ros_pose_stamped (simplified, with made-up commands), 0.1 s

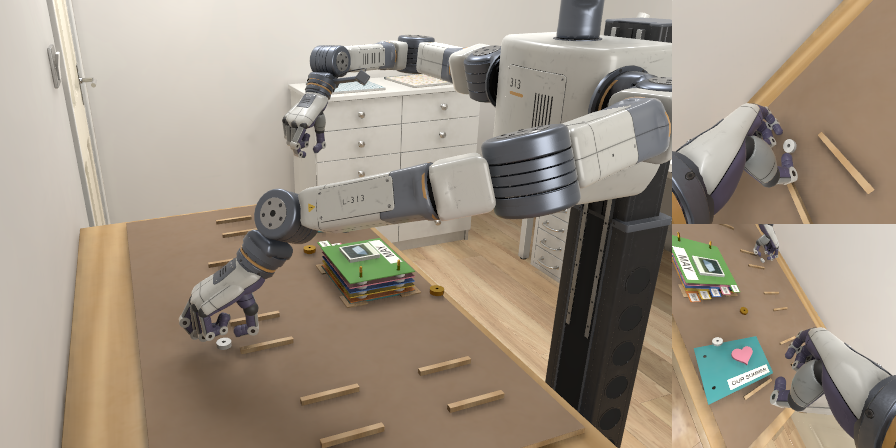R 440 -349 147, 1 0 -100, 83 56 1, 19, tips 17 23 107, 17 71 107, 6 43 74, -10 40 66, -22 39 59. L 725 112 21, 0 0 -100, -98 17 0, 19, tips 16 -23 106, 17 -71 108, 6 -43 74, -10 -40 66, -22 -39 60. Base. Camera 815 876 518, -31 -87 -39, -94 34 -2
right_pose: {position: {x: 0.4404, y: -0.3493, z: 0.1472}, orientation: {x: 0.467, y: 0.884, z: 0.002, w: 0.003}}
right_gripper: {position: 0.0188}
right_thumb: {thumb_x: 0.0171, thumb_y: 0.0233, thumb_z: 0.1066}
right_index: {index_x: 0.0173, index_y: 0.0708, index_z: 0.1074}
right_middle: {middle_x: 0.0062, middle_y: 0.0433, middle_z: 0.0742}
right_ring: {ring_x: -0.0098, ring_y: 0.0400, ring_z: 0.0659}
right_little: {little_x: -0.0216, little_y: 0.0393, little_z: 0.0594}
left_pose: {position: {x: 0.7251, y: 0.1121, z: 0.0206}, orientation: {x: -0.642, y: 0.766, z: 0.000, w: 0.002}}
left_gripper: {position: 0.0191}
left_thumb: {thumb_x: 0.0162, thumb_y: -0.0229, thumb_z: 0.1062}
left_index: {index_x: 0.0170, index_y: -0.0709, index_z: 0.1076}
left_middle: {middle_x: 0.0059, middle_y: -0.0433, middle_z: 0.0742}
left_ring: {ring_x: -0.0100, ring_y: -0.0401, ring_z: 0.0662}
left_little: {little_x: -0.0215, little_y: -0.0392, little_z: 0.0596}
base: {forward: 0.0000, left: 0.0000, turn_left: 0.000}

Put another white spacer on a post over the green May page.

right_pose: {position: {x: 0.4403, y: -0.3492, z: 0.1469}, orientation: {x: 0.467, y: 0.884, z: 0.002, w: 0.003}}
right_gripper: {position: 0.0189}
right_thumb: {thumb_x: 0.0171, thumb_y: 0.0231, thumb_z: 0.1066}
right_index: {index_x: 0.0173, index_y: 0.0709, index_z: 0.1073}
right_middle: {middle_x: 0.0062, middle_y: 0.0433, middle_z: 0.0738}
right_ring: {ring_x: -0.0098, ring_y: 0.0399, ring_z: 0.0659}
right_little: {little_x: -0.0213, little_y: 0.0389, little_z: 0.0591}
left_pose: {position: {x: 0.7246, y: 0.1130, z: 0.0066}, orientation: {x: -0.642, y: 0.766, z: 0.000, w: 0.002}}
left_thumb: {thumb_x: 0.0163, thumb_y: -0.0228, thumb_z: 0.1062}
left_index: {index_x: 0.0167, index_y: -0.0711, index_z: 0.1077}
left_middle: {middle_x: 0.0064, middle_y: -0.0433, middle_z: 0.0741}
left_ring: {ring_x: -0.0096, ring_y: -0.0402, ring_z: 0.0661}
left_little: {little_x: -0.0211, little_y: -0.0395, little_z: 0.0598}
base: {forward: 0.0000, left: 0.0002, turn_left: 0.000}
